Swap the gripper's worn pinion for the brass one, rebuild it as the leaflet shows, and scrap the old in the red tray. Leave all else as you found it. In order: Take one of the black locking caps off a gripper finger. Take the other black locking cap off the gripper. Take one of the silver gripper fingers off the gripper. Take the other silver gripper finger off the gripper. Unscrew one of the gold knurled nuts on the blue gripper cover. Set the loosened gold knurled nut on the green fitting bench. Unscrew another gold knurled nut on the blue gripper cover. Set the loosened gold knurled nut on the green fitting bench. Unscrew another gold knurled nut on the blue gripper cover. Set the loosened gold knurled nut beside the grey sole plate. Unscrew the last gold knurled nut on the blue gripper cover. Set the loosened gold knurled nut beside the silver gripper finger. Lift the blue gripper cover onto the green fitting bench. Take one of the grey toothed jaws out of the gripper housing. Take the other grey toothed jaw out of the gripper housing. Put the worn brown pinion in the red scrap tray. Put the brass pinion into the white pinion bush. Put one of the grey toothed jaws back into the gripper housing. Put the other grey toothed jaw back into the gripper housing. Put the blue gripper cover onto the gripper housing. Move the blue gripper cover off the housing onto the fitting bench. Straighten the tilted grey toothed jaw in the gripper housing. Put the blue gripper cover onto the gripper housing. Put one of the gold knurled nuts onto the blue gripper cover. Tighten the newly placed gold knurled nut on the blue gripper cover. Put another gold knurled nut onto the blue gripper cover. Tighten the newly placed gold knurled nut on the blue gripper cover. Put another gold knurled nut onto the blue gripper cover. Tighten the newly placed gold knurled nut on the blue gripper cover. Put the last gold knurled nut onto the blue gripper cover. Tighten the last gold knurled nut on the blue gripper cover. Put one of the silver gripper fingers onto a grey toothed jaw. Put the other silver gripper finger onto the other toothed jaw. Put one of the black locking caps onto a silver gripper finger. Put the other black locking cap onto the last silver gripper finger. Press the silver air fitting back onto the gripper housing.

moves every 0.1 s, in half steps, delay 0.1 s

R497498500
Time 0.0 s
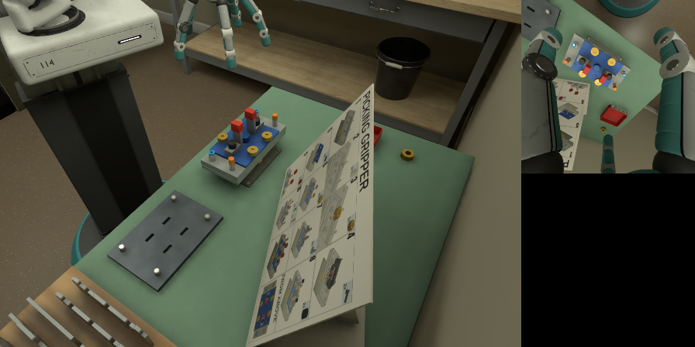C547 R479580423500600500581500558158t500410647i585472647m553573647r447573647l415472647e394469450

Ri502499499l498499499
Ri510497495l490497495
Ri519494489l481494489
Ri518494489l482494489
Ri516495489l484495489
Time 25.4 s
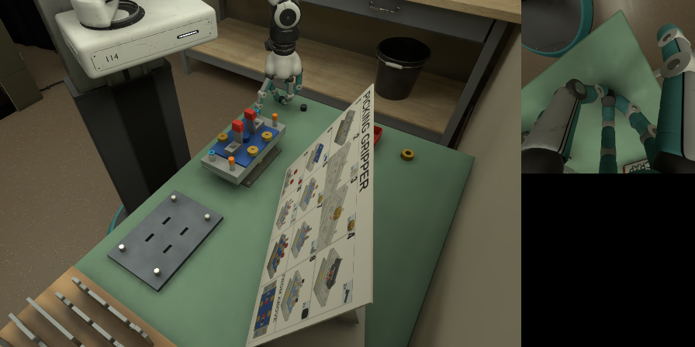C547 R514649472499600500586500449012t500486646i589471645m509512647r492512646l411471645e475492467

Rt500499500m500501500r500501500
hold
R499498499m501501500r500501500
Rt500500499
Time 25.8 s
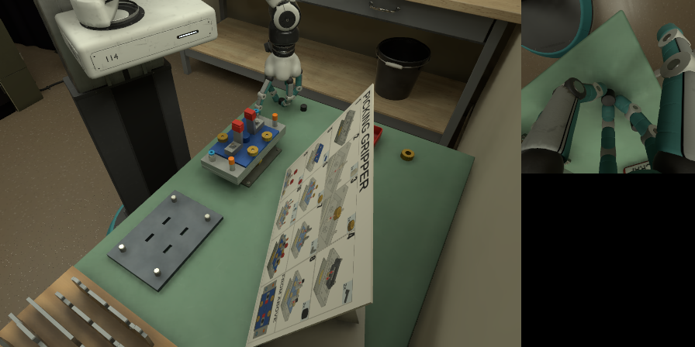C547 R513650472500600500586500449016t500484647i589471645m510513647r491513646l411471645e475493467

Rt500497499i502500499m502502499r499502499l498499499
Rt500493499i509497495m504505499r496505499l491497495
Rt500493500i513496492m504505499r496506500l487496493
Rt500496501i513496492m502504500r497504501l483494490
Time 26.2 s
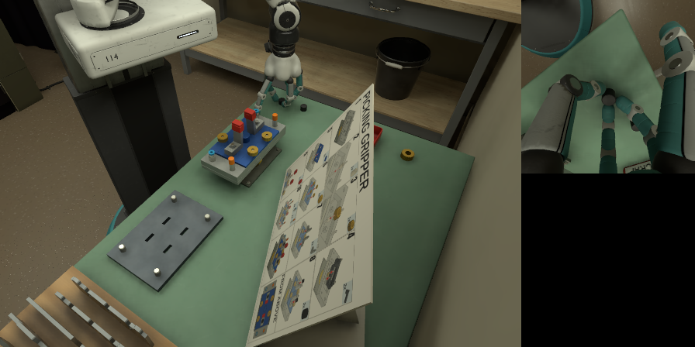C547 R514650472500600500586500449021t500481646i591470644m511515646r490515646l409471644e475493467

Ri513496491m501501501l486495490
Ri510497493l490496492
Rt500501500i509497493
Ri506498495l494498494
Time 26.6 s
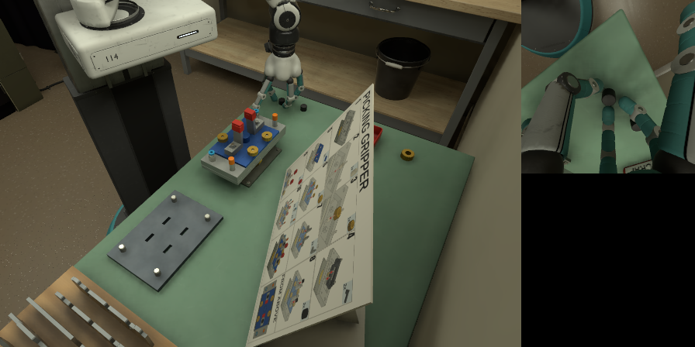C547 R514650472500600500586500449030t500477647i607465634m514519647r487519646l393465634e475493467

Rl496499496
R497496500
R497486500l496499496
R497472497500504500500t500501500m499499500r501499500
R491448480500518500500t500503499m498497499r501498499l496499496
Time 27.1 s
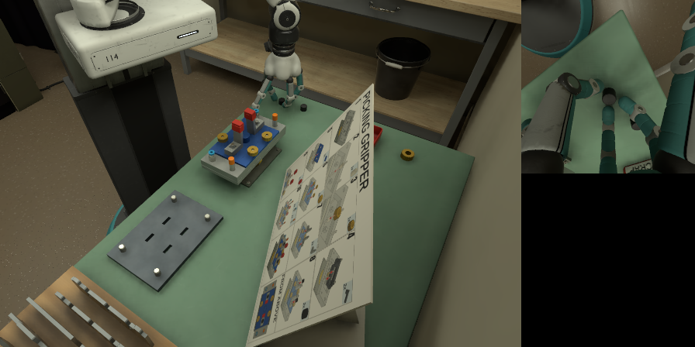C547 R513649472500600500586500449029t500478647i613463629m514518647r487519646l392465633e474492467

R482424461501532501500t500507497i498501502m496494497r503495498l498500498
R477408446500546500500t500501499i500500499m499499499r500499499l496499496
R474404440500552500500t500498501i500500499m501501501r500500501l494498494
R476416447500546500500
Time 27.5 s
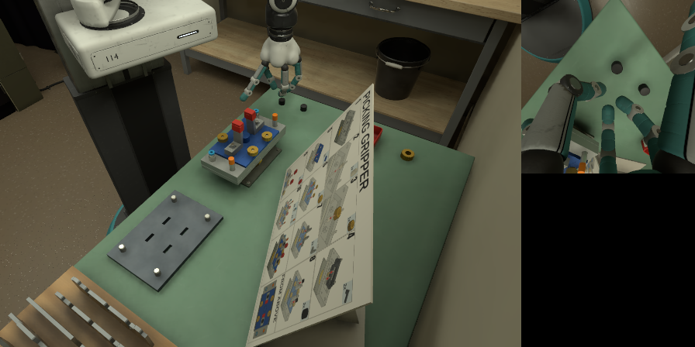C547 R511637466500600501575501434021t500482645i612464630m511515646r489516645l392465634e461482462

R483444465499532501500m501502501
R502510507499494501500i501500500l496499496
R518574548499458501500i500500501
R526602566499444501500i500500501l496499496
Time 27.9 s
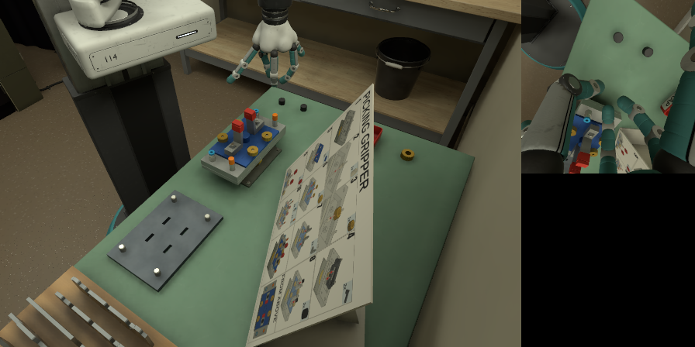C547 R508622457501600501554500416026t500479647i612464629m512517647r488517647l390464632e452476459

R522588556500450500500
R499512507501492499500
R477434457501536499500
R468400432501558499500
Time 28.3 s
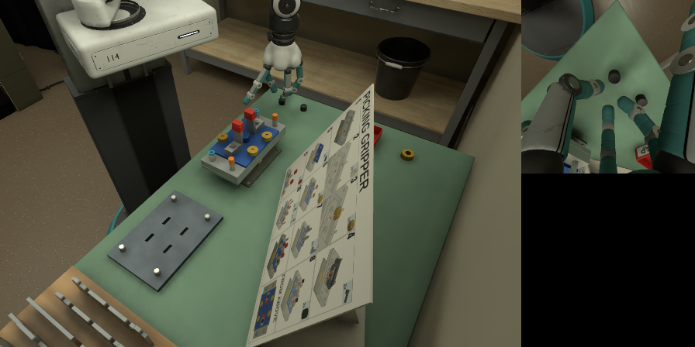C547 R512639468499600500577501437026t500479647i612464630m512517647r488517647l389464631e466485463

R468400426500564500500
R468412420499570501500
R463430411499578501500
R459462398499590501500
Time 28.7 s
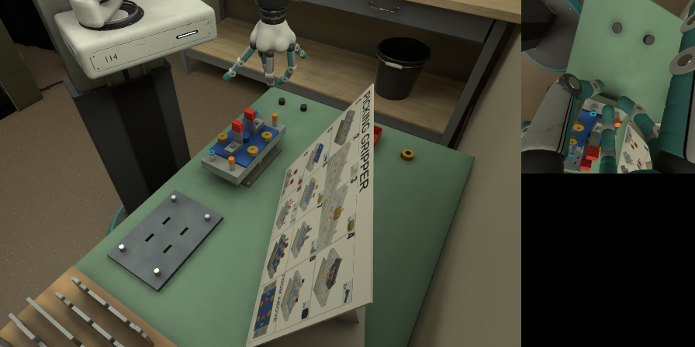C547 R505618451500600501539501408026t500479647i612464630m512517647r488517647l389464631e445473456

R453492390499596501500
R457504397499588501500
R463506413497576500500
R474506440497554500500
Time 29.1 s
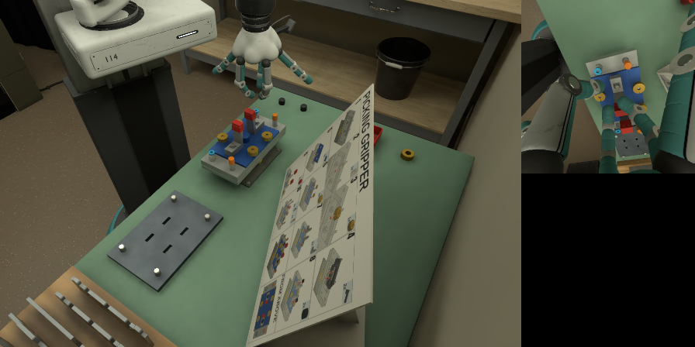C547 R496614429500600501472501404026t500479647i612464630m512517647r488517647l389464631e437471450

R483504462499534501500
R490500482499516501500
R494500495497504500500
hold
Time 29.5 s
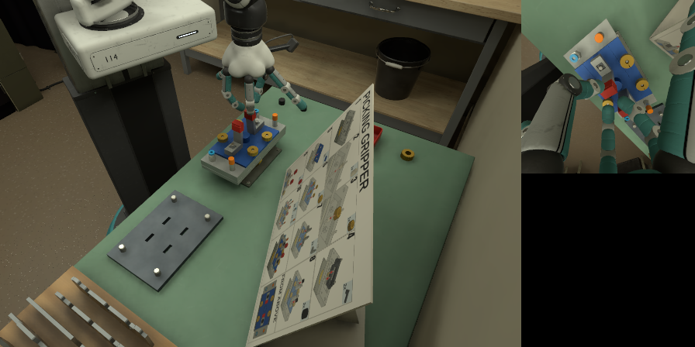C547 R493615419500600501446501416026t500479647i612464630m512517647r488517647l389464631e437472447

R497498500
R497500500
R497506500500502500500
R497516500500504500500
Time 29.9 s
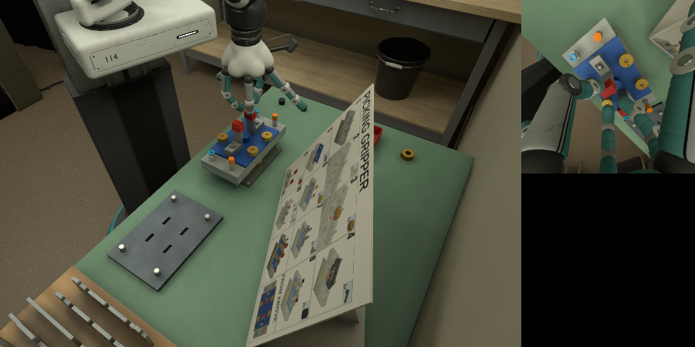C547 R493615419500600500446500416026t500479647i612464630m512517647r488517647l389464631e437472447

R497528500
R497536500500502500500
R497536500
R497530500t500502500m499498500r501498500l498499498
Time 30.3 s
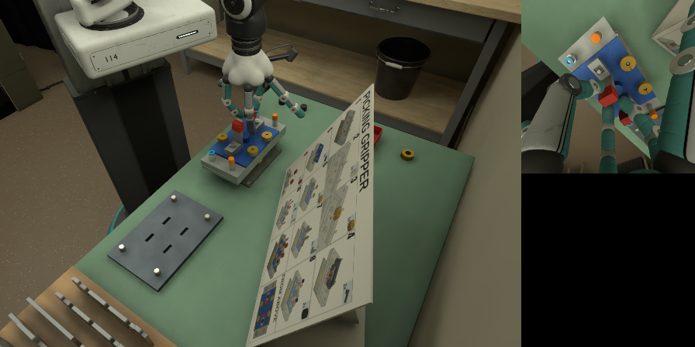C547 R493621419500600500444500417026t500479647i612464630m512517647r488517647l389464631e442474445

R497520500t500502499m499499499r501498499
R497514500t500505498i499500500m497496498r503496498l500500499
R497506500t500502500i501499499m498498500r502498500l498499498
Rt500503501m498497501r502497501
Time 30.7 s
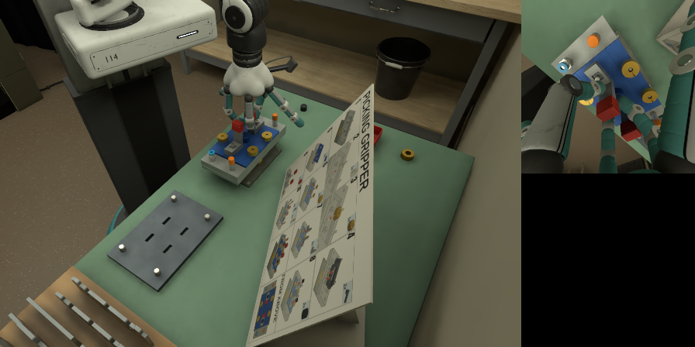C547 R493627419500600500444500417022t500481646i611464631m511516646r489515646l389464631e447476442

Rt500502501i503499497
Rt500504500m497496500r503496500
Rt500505500m497495500r503495500
Rt500505500m497495499r503495499
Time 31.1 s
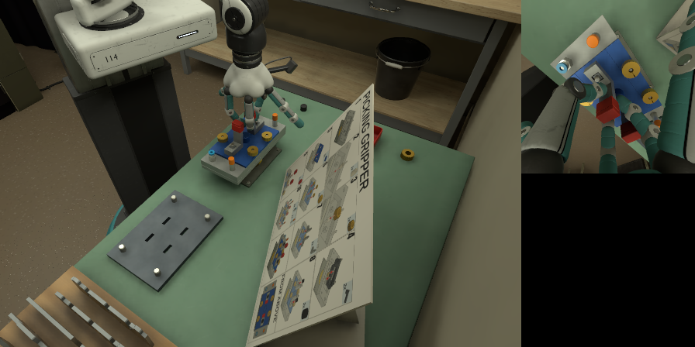C547 R493627419500600500444500417015t500484646i611464631m509513647r491512647l388464630e447476442

Rt500505500m497495500r503495500
Rt500500499m496495500r502498500
R497500500t500503498m498498498r502497498
R497500500t500507496i500500499m496495495r505494495l502501502
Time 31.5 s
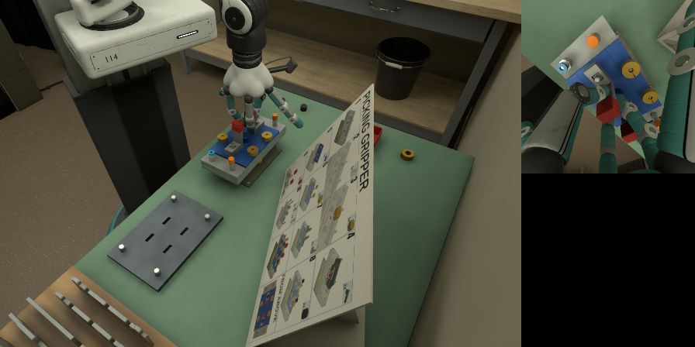C547 R493627419500600500444500417007t500488647i610464631m507509648r493509648l388463630e447476442

Rt500512494i497501503m494493493r507492493l505502505
Ri494502505l508503507
Rt500511494i494502505r506492494l508502506
Ri494502504l507502505
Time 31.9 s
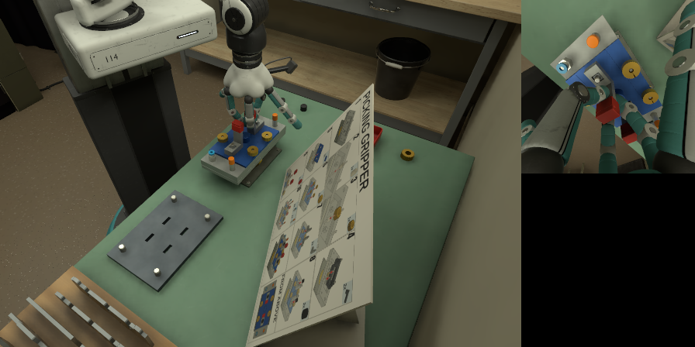C547 R493627419500600500444500417005t500489646i607465634m507508646r494508647l391465632e447476442

Ri495502504l506502505
Rm494492494l506502504
R497496500i495502503l506502504
R497490500i499500501m494492495l504501502
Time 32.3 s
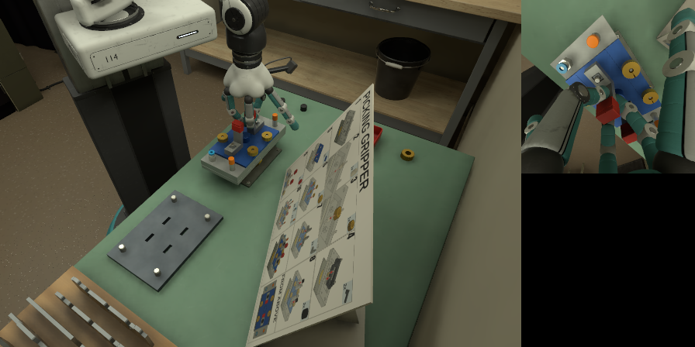C547 R493627419500600500444500417005t500489646i601467639m506508646r494508647l400467640e447476442

R497482500l504501502
R497478500i498500501l504501502
R499476501i499501501r505492495l504502502
R505474513
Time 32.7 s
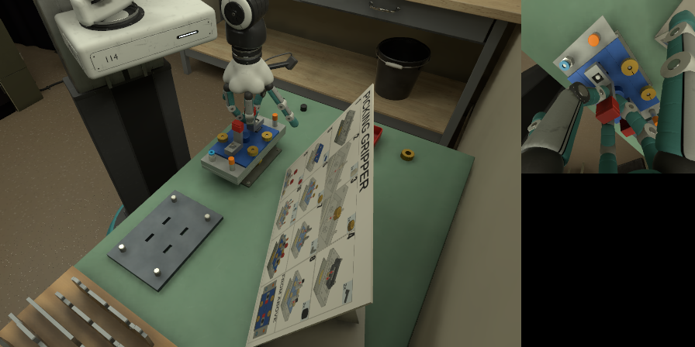C547 R493624419500600500444500417005t500489646i600467640m506508647r494508647l405469642e444475444

R512474522i499500500l503501502
R514482526i501499499l503501501
R512490525
R514494526i498501501
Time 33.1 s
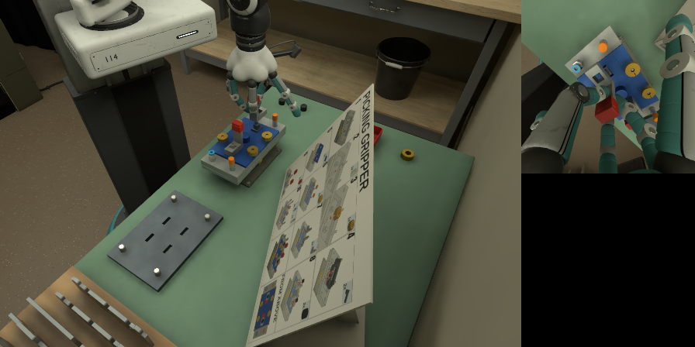C547 R495619423500600500444500417005t500489646i597468642m506508647r493508647l409471645e441473447

R518496533
R534500560
R548508581i497501501
R546540579
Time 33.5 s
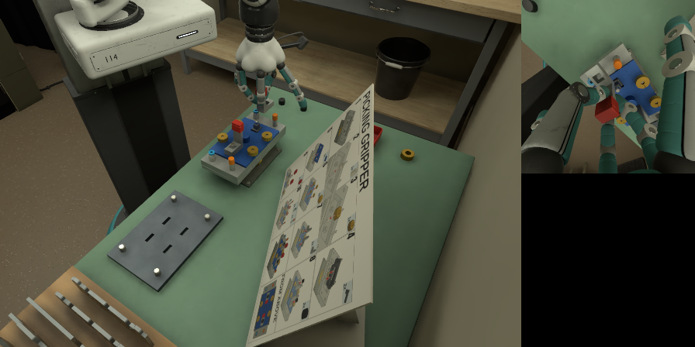C547 R500619432500600500444500417005t500489646i595469642m506508647r493508647l411471645e444473450

R536570564i497501501
R528574549i496501502m495492494r505492495
R522562538
R514544526
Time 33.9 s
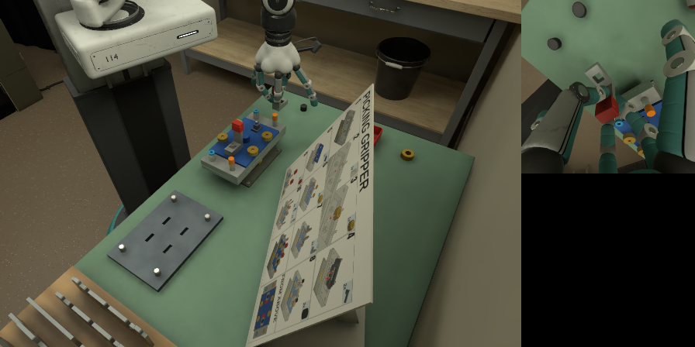C547 R510631447499600499444499417005t500489646i592470644m506508647r493508647l411471645e459480454

R506526517
R502510510
R499502504
hold
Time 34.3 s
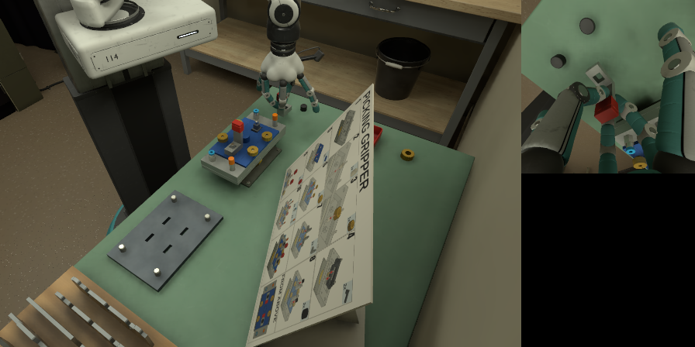C547 R512638451500600500444500417005t500489646i590471645m506508646r493508647l411471645e466485455

hold
R497510497503498500500
R497522497506496500500
R499524499
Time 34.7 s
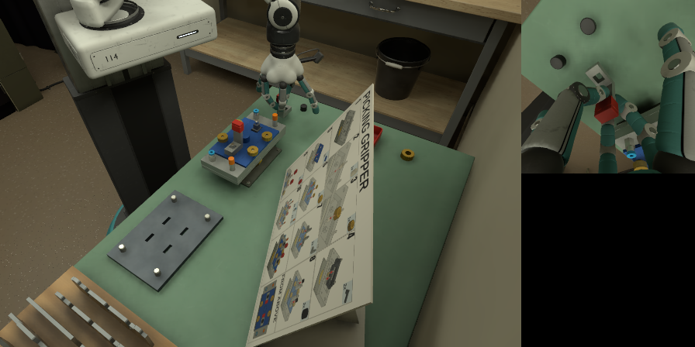C547 R512640451500600501445501417005t500489646i590471645m506508646r493508647l411471645e467486455

R499518499t500508495m496494496r503494496
Rt500503499m499498499r501498499
R497500500t500499500m500501500r500501500
Rr500501500
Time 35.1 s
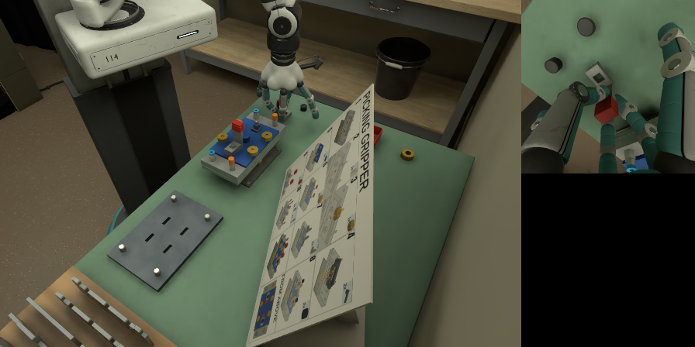C547 R512644451500600502445502416006t500488647i590471645m506509646r493508647l411471645e470488454

Rt500499500m501501500r499501500
hold
Rt500497500m502502500r498502500
Rt500493500i508498496m504505500r496506500l492497496
Rt500491500i513496492m505507500r495507500l487496493
Rt500494500i518494488l487496492
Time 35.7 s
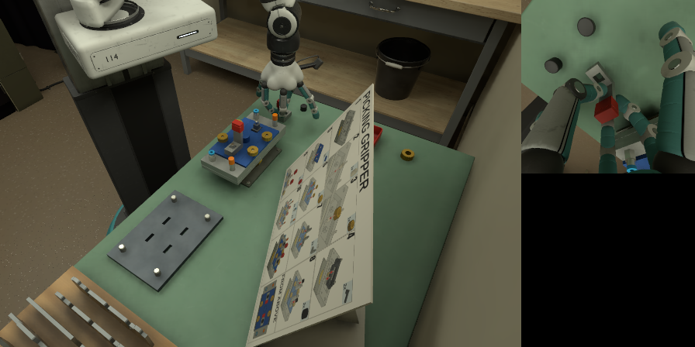C547 R512644451500600502445502416016t500483647i593470644m509512646r490512647l407470643e470488454

Rt500498500i513496491r498503500l487496491
R497498500i510497492l489496491
Ri507498494r500501500
Rl494498495
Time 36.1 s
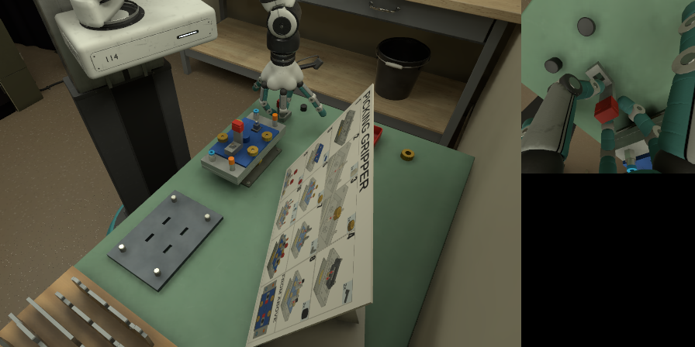C547 R512644451500600502445502416026t500479647i608465633m513517647r487516647l392465633e470488454

hold
hold
R497484500
R497472500
R497470500
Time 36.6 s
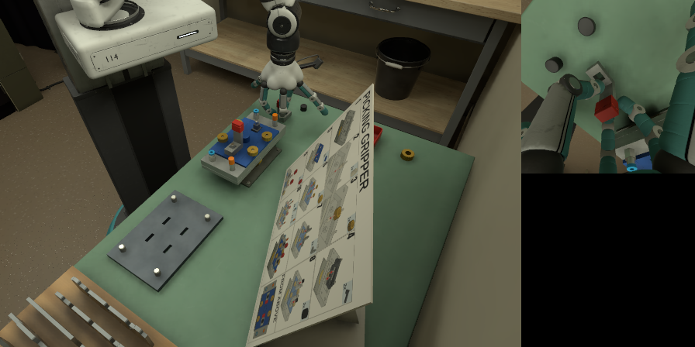C547 R512643451500600502445502416026t500479647i612464630m513517647r487517647l387463629e469487454

R496470499
R490452488
R481432471
R467420450
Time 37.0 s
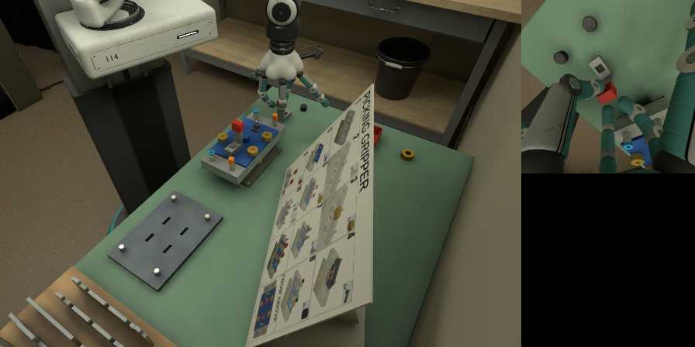C547 R512636451500600502445502416026t500479647i612464629m513517647r487517647l387463629e462482454

R461424442
R479464472
R505510510
R522542538
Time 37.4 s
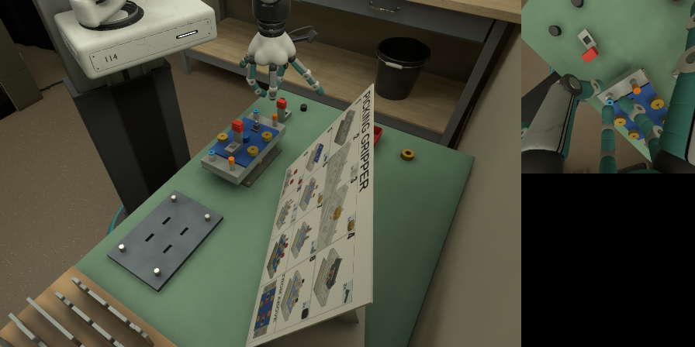C547 R505621441501600503445503416026t500479647i612464629m513517647r487517647l387464629e448475452

R524544539
R494496495
R463442446
R445424421500500497500
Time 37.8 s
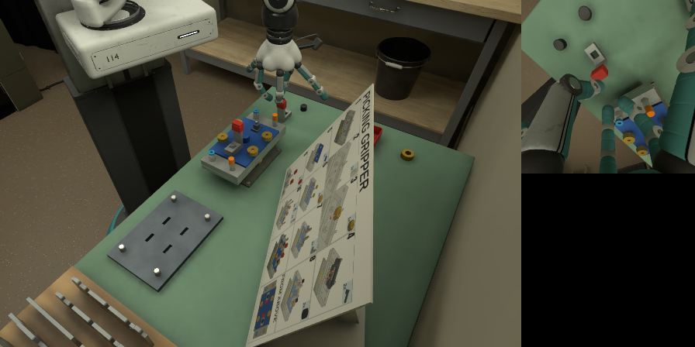C547 R509626445499600502445501416026t500479647i612464629m513517647r487517647l387464629e454478453

R444434414499500499500
R442462410
R439492404497500503500
R444506411
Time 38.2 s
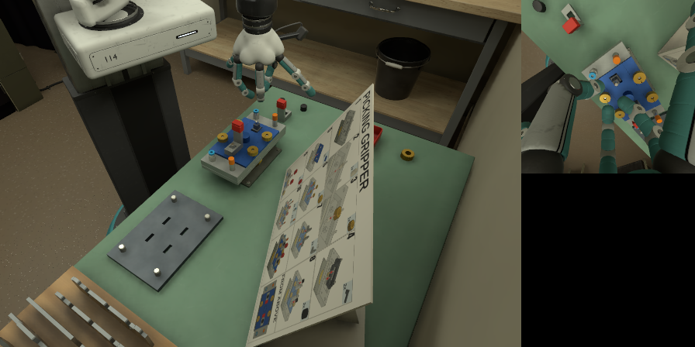C547 R497613427501600502445502416026t500479647i612464629m513517647r487517647l387464629e437471450

R452508425
R464506447497498500500
R478502468
R488500486
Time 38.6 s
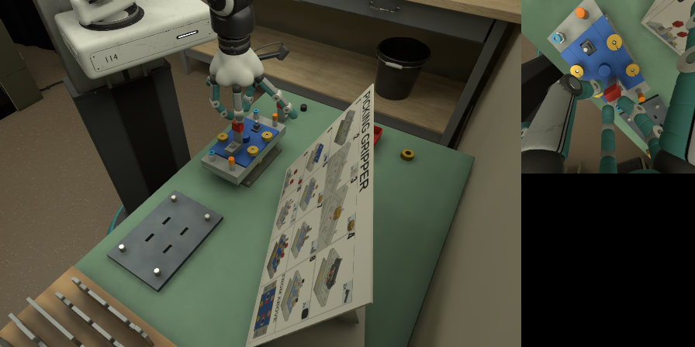C547 R488615411500600502445501416026t500479647i612464629m513517647r487517647l387464629e435472445

hold
R496500499
hold
hold
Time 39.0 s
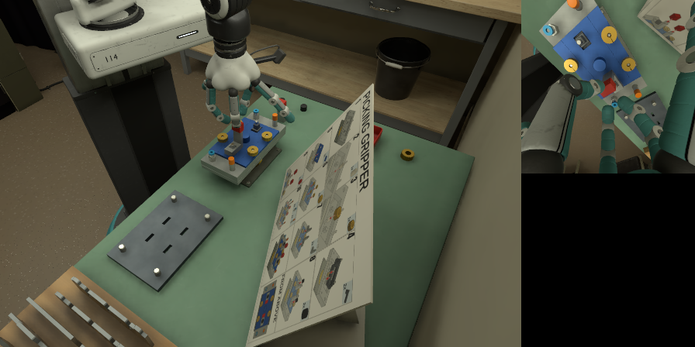C547 R486615408500600501446501416026t500479647i612464629m513517647r487517647l387464629e435472444

hold
R497506500
R497516500500502500500
R499528501
R499536501
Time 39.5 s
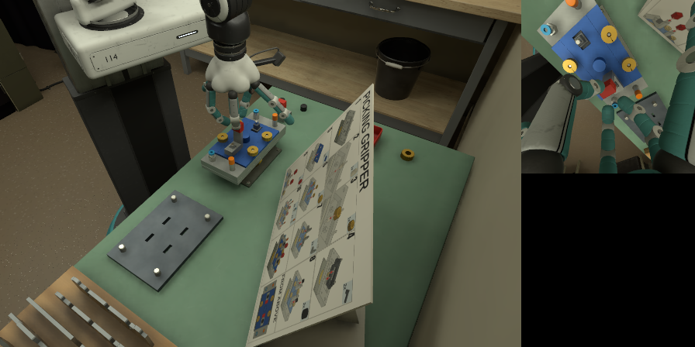C547 R486616408500600500446500416026t500479647i612464629m513517647r487517647l387464629e436472443

R497536500
R497530500t500503500m499499500r501498500
R497522500t500502499m499499499r501498499
R497514500t500506497i498501502m497496498r503496498l503501502
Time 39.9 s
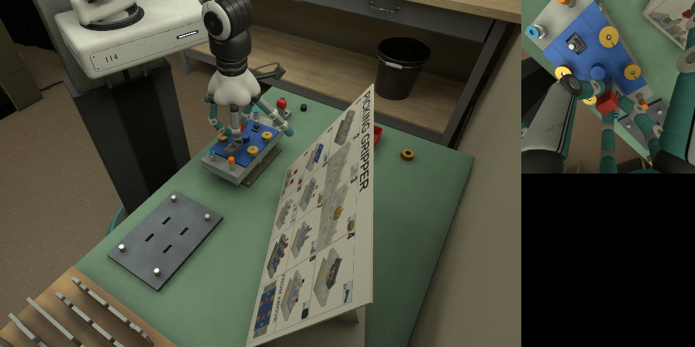C547 R486625408500600501445500416026t500479647i612464629m513517647r487517647l387464629e442475439

R497506500t500503500i501500500m498498500r502498500l499500500
Rt500503501m498497501r503497501
Rt500502501i501499499m498498501
Rt500504500m497496500r503496500
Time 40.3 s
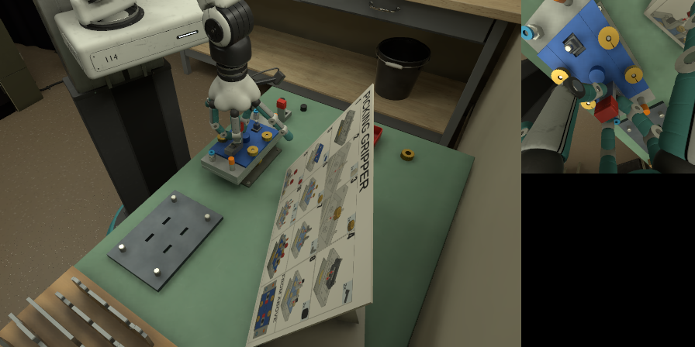C547 R486627408500600500445500416018t500484646i613464629m511514646r490514647l388464629e444476437

Rt500505500m497496500r504495499
Rt500505500m497496500r504495499
Rt500505500m497496500r503495500
Rt500500499m497495500r500499500
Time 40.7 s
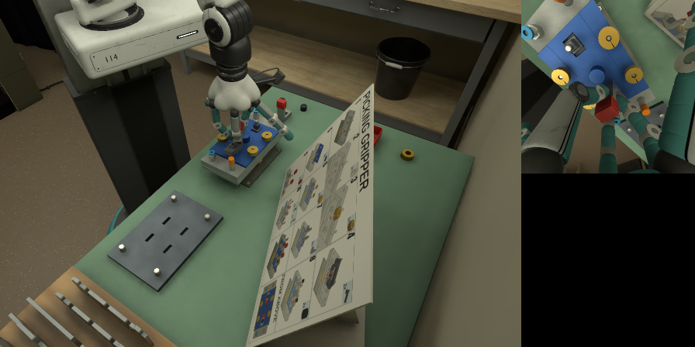C547 R486627408500600500445500416009t500488647i613463629m508511647r493510647l387464629e444476437

Rt500503498m498498498r502497498
Rt500507496i497501503m496495496r504494496l503501503
Rt500512494i494502505m495493494r507491494l506502505
Rt500512493m494492494r507491493
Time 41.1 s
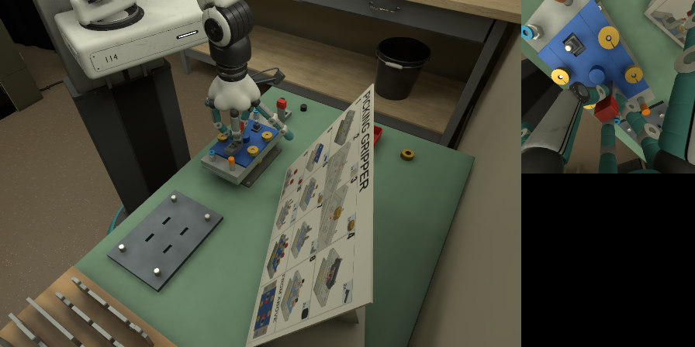C547 R486627408500600500445500416007t500488647i613463629m507509648r493509647l387464629e444476437

Ri494502505l506502505
Ri494502505m494492494l506502505
Ri494502505l506502505
Ri494502504l506502504
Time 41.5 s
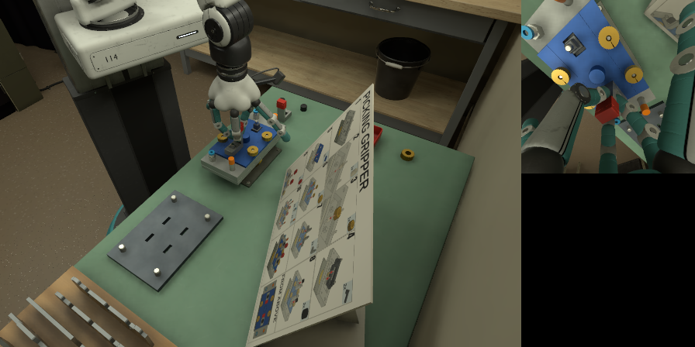C547 R486627408500600500445500416005t500490646i605466635m507509647r494509647l394466635e444476437

Ri494502504l506502504
R497490500i495502504l507502504
R497482500i494502504l507502504
R496476502i496501502l507502504
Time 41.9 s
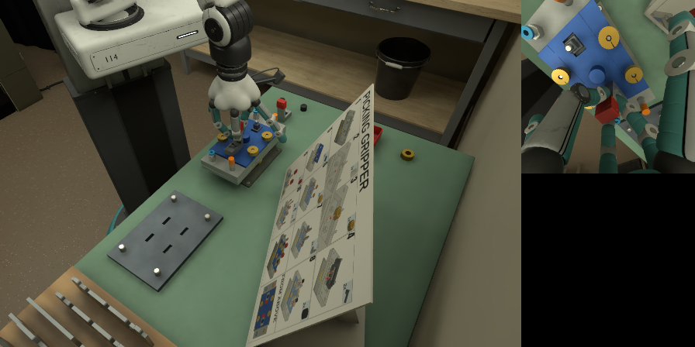C547 R486627408500600500445500416005t500490646i599468640m507509647r494509647l401468640e443476438

R496472502500498500500i500500499l507502503
R491468497500490500500i500500499r505491494
R483462492500476500500i497501501
R467454483500456500500i494502503l501500501
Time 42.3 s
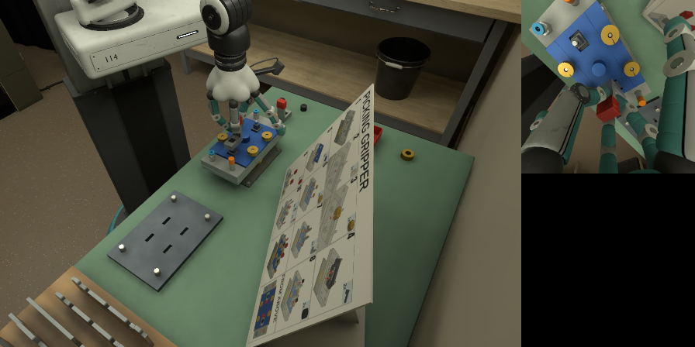C547 R485621408500600500447500415005t500490646i595469642m506509646r494509646l409471644e439473441

R461454477500446500500
R477474487
R499500501500502500500
R523526513499534501500
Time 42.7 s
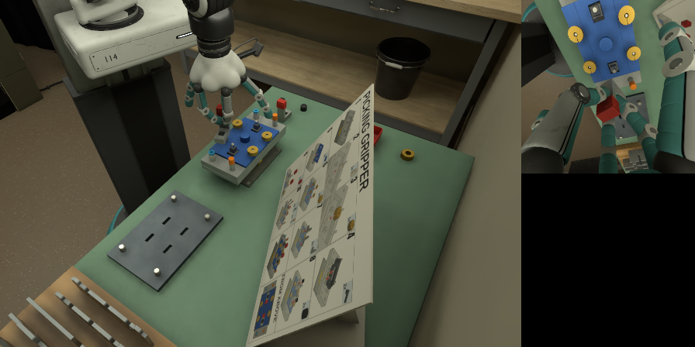C547 R479612404500600500475501403005t500490646i590471645m506509646r494509646l411471645e430470445

R532536519499548501500
R504506504500508500500
R468466484501458499500
R450450475501434499500
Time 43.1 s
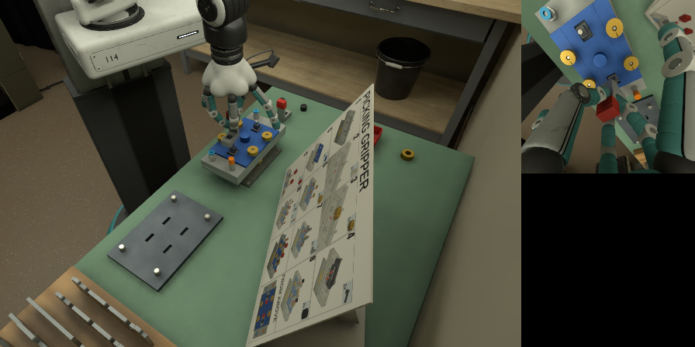C547 R483617406499600500459500409005t500490646i590471645m506509646r494509646l411471645e435472443

R450454475500430500500
R453468475500430500500
R454486473500432500500
R454522473499432501500
